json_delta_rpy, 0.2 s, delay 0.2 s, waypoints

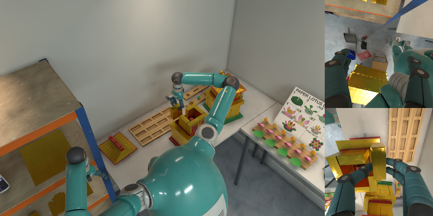R 400 -375 1039, 3 1 -100, 99 -11 3, 25, tips 0 -20 145, 12 21 146, -12 21 146. L 199 349 1200, 0 0 -100, 0 -100 0, 126, tips 0 75 145, 12 -74 147, -12 -74 147. Base. Camera -486 481 2268, 54 -45 -71, -68 -73 -5

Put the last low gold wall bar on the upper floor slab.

{"right": {"position": {"x": -14.5, "y": -13.6, "z": -6.6}, "rotation": {"roll": -0.9, "pitch": 0.8, "yaw": -0.4}, "grip": 0.08, "thumb": {"thumb_x": 0.0, "thumb_y": 7.8, "thumb_z": -2.8}, "index": {"index_x": 0.0, "index_y": -6.1, "index_z": -1.8}, "middle": {"middle_x": 0.0, "middle_y": -6.9, "middle_z": -1.8}}, "left": {"position": {"x": 0.3, "y": 0.3, "z": -0.3}, "rotation": {"roll": 0.0, "pitch": -0.1, "yaw": 0.0}}, "base": {"forward": 0.4, "left": -0.1, "turn_left": 0.0}}
